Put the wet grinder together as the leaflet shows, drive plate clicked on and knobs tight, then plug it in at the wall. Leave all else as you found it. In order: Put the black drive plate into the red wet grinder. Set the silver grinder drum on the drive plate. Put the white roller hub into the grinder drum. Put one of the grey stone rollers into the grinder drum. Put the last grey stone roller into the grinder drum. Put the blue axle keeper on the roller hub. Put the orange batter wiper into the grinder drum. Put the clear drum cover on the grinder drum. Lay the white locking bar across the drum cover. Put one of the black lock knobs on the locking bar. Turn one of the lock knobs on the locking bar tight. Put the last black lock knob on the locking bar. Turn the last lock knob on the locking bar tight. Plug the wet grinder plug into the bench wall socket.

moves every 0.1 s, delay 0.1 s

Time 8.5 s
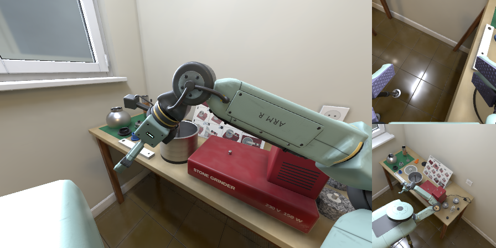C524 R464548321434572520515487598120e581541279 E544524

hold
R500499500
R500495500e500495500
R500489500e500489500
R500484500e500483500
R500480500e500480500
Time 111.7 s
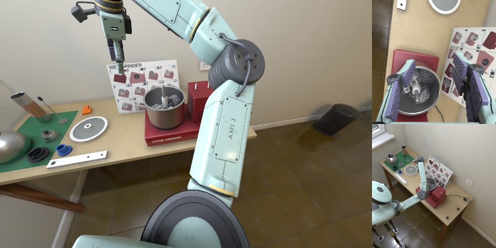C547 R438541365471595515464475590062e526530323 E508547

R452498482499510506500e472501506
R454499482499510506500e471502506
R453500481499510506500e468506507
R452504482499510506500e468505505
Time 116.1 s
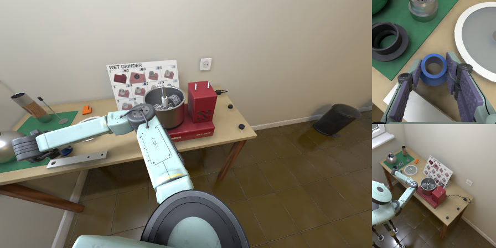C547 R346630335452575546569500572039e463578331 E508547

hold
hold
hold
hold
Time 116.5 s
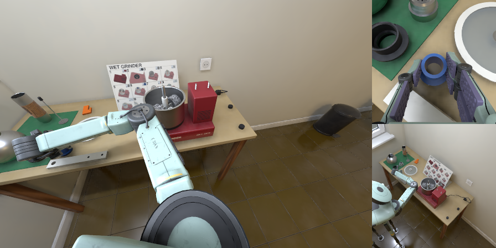C547 R346630335452575546569500572039e463578331 E508547

hold
R500488500
R500475501500501500500
R500463501500504500500
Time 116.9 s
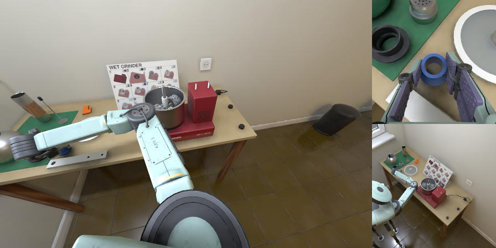C547 R346624335452575546570500572039e463575331 E508547

R500455500500507500500
R500449500500509499500
R500447500500510499500
R500446500501510500500
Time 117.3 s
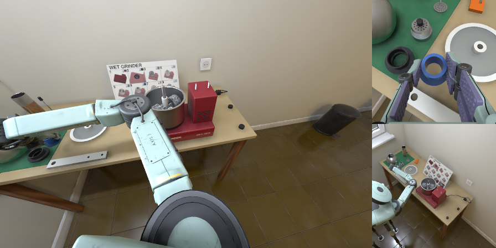C547 R346606335458575551577500564039e460567329 E508547

R501446501501509500500
R504446502500510500500
R511448504500511500500
R520452506500512500500
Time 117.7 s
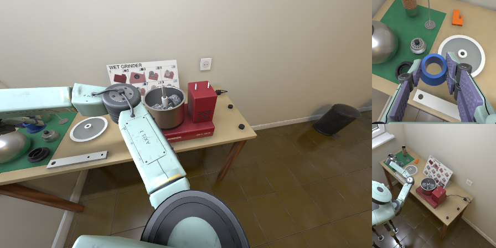C547 R349580336467575557587500550039e455552323 E508547

R529457509500513500500
R537464512500514500500
R543471514500513500500
R547478516501513499500
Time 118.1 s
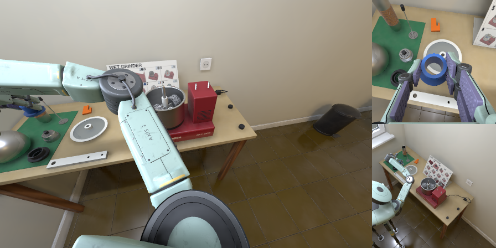C547 R361565339476575562594501535039e459544322 E508547

R550482516500513499500
R551486516500512499500
R552490517500512499500
R552494517500511499500
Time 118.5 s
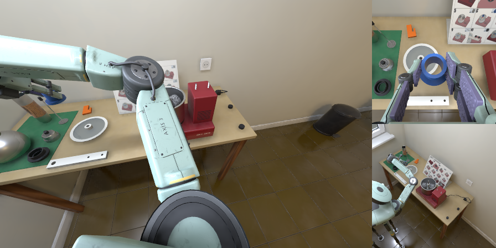C547 R383557346488574566598500518039e472539326 E508547

R553496517500511499500
R552497516500510500500
R551499515499510500500e536503507
R552500516499510499500e538502505
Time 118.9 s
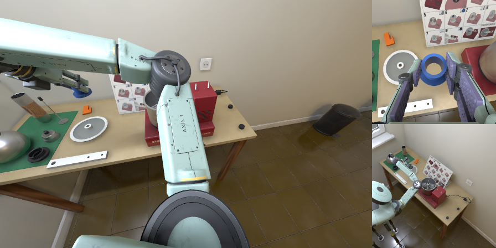C547 R405555353498574567600501503039e489537330 E508547

R553501517500510499500e544491498
R552501517500510499500e545490495
R553500516499510500500
R553501516499510500500
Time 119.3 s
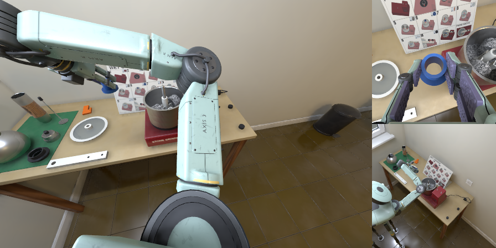C547 R431555361509574566599500486039e512535329 E508547

R553501516500510499500
R552500516500510499500e541492486
R552499516500510500500e541491483
R552499515500509500500
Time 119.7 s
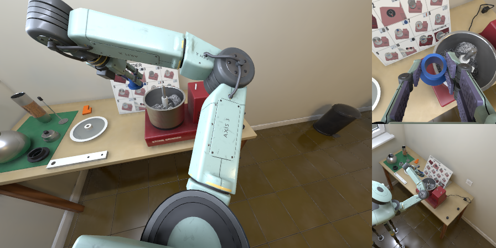C547 R454555367519574564596500472039e529534324 E508547

R550500515500509500500
R542500513500508499500
R531500509500506499500
R516500505
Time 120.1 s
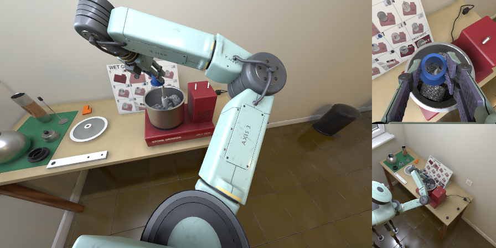C547 R472555373526575561592500461039e542535319 E508547

R505500502500501500500
hold
hold
R500506498
R501513497
